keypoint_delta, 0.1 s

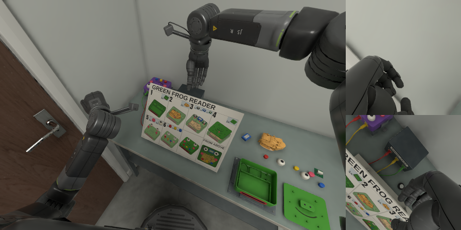R 66 344 453, -13 88 -45, 21 47 86, 31, tips 15 24 124, 21 70 126, 4 70 125, -13 70 122, -28 73 109. L -291 417 411, -32 82 47, 46 57 -68, 9, tips 18 -30 107, 18 -64 108, 7 -43 74, -10 -40 66, -21 -39 60. Base. Head 6 49. Camera 668, 0 75 66, 100 0 0

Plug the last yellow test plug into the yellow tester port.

R494470490501502504499498496t500500500i500499500m500500500r500500500l500500500 L500500500502503497498497503t500501500i500499500m500500499r500500500l500500500 B500500500
